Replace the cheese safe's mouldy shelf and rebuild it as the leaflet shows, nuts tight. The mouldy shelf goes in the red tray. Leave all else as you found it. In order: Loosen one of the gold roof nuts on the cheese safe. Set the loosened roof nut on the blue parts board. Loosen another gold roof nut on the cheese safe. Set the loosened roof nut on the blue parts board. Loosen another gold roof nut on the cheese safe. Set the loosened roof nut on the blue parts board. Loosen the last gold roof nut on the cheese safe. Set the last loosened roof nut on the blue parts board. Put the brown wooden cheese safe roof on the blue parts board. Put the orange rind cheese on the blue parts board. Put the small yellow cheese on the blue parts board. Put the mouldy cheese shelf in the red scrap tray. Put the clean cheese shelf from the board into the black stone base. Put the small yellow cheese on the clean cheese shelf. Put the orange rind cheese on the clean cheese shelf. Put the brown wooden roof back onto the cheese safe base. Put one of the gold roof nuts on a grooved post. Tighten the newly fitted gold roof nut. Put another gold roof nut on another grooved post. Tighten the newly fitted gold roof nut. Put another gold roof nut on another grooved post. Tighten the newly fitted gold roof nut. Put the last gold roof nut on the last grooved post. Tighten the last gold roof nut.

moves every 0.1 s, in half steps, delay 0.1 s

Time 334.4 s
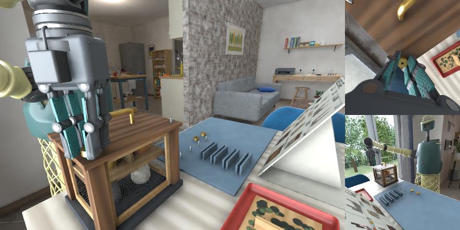C518 R466532308500600501598500480021e347482307

R501500502500600500500
R501500502500600500500
R501500502499600498500e499492503
R501500502501598497500
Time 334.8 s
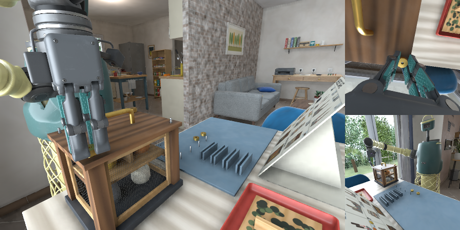C518 R466532308500600500549500413021e346479308

R501500502501600497500
R501500502500600500500e499492503
R501500502500598500500
R501500502502600499500
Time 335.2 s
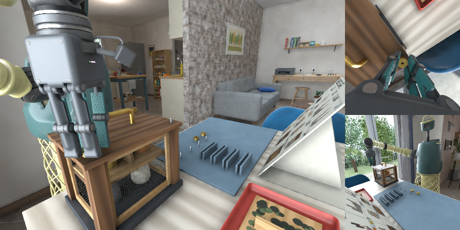C518 R466532308500600500476500403021e346477309

R501500502502600499500e498488504
R501500502501600497500
R501500502501600497500e496488505
R501500502502600499500
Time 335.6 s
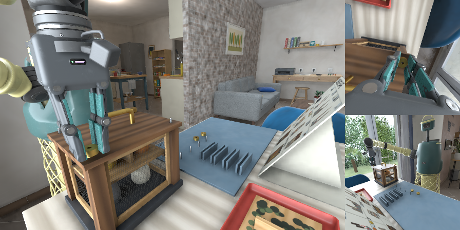C518 R466532308500600500420500439021e346474310

R501500502502602499500e500488504
R501500502499604498500
R501500502499604498500e499486505
R501500502501604497500
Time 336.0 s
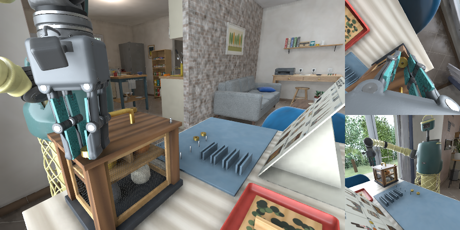C518 R466532308500600500403500523021e346470312

R501500502501604497500e497486506
R501500502501604497500
R501500502500606500500e500482507
R501500502500598500500
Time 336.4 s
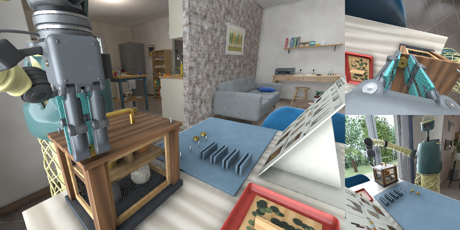C518 R466532308500600500448500585021e347466313

R501500502500560500500
R499500503500520500500
hold
hold
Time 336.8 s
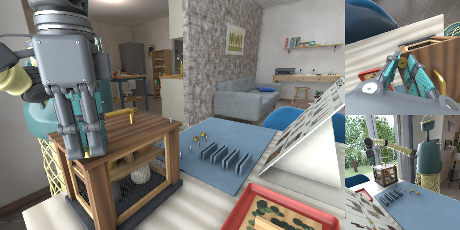C518 R466532308500600500473500596021e347464314

R501500502500496500512
R501500502500492500500
R501500502500474500500e497512495
R498498501500452500500
